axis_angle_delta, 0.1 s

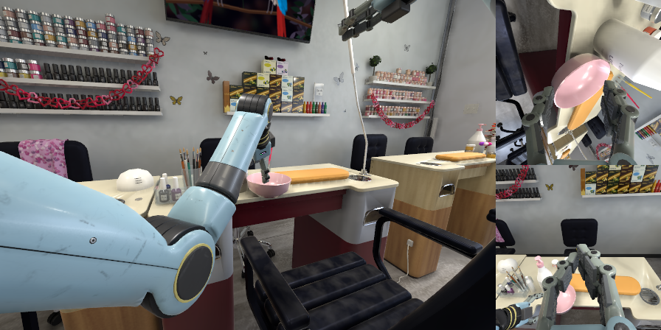R 761 57 490, 66 73 -16, 74 -67 0, 0. L 699 261 110, 63 20 -76, 45 70 56, 68. Head 26 12. Camera 165 41 253, 88 43 -21, 44 -90 0

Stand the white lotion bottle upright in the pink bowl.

right position: 0.0 0.0 0.0
left position: 0.2 1.3 1.6; rotation: -0.36 -0.40 0.84 19.0; gripper: 10.1
